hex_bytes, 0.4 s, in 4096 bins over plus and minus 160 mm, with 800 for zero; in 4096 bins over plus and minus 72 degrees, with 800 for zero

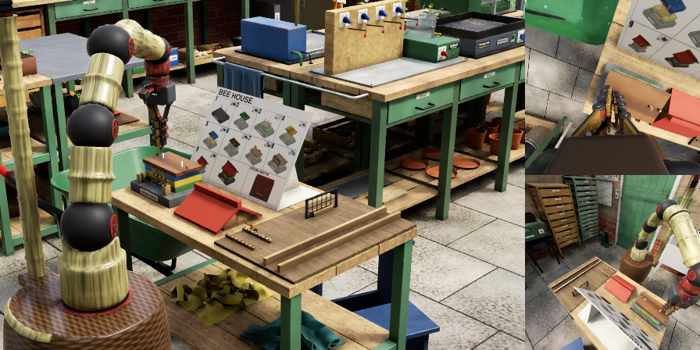R -314 801 2332, 0 100 0, 92 0 -40, 2. Base. Camera 952, 0 37 93, 100 1 0

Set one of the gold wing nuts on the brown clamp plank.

810808806800800800FF5800800800
